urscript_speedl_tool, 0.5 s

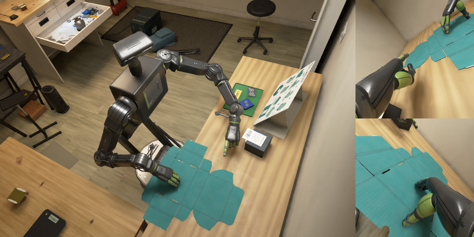R -185 1263 558, 3 100 1, 97 -2 -25, 96, tips 15 -12 123, 21 106 124, 4 106 125, -13 107 122, -28 104 102. L 157 1235 709, -10 93 -35, 22 37 90, 0, tips 28 -83 88, 27 -144 97, 5 -40 64, -9 -38 58, -21 -38 54. Base. Camera 2138, -8 79 60, 99 11 0

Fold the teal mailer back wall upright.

speedl(in_tool([0.001, 0.000, 0.015, -0.48, -0.10, -0.01]), a=5) # right
rq_move(0) # right
set_thumb([0.000, 0.000, 0.000]) # right
set_index([0.000, 0.000, 0.000]) # right
set_middle([0.000, 0.002, 0.001]) # right
set_ring([0.000, 0.000, 0.000]) # right
set_little([0.000, 0.000, 0.000]) # right
speedl(in_tool([0.000, 0.002, 0.019, 0.00, 0.00, 0.00]), a=5) # left
rq_move(255) # left
set_thumb([0.000, 0.000, 0.000]) # left
set_index([0.000, 0.000, 0.000]) # left
set_middle([0.000, 0.000, 0.000]) # left
set_ring([0.000, 0.000, 0.000]) # left
set_little([0.000, 0.000, 0.000]) # left
set_base([0.000, 0.000, 0.000])
